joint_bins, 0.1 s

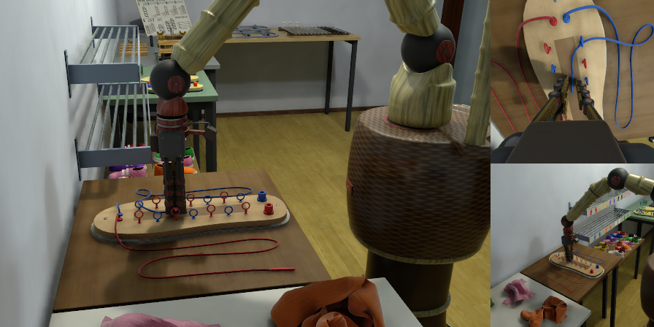R joints -20 34 30 71 0 44 22, 657 230 48, 0 -1 -100, -2 -100 1, 16. Torso joints 202. Camera 576 1277 556, -6 -93 -37, -100 7 1

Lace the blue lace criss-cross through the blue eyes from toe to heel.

129 132 126 124 128 131 127 31 128
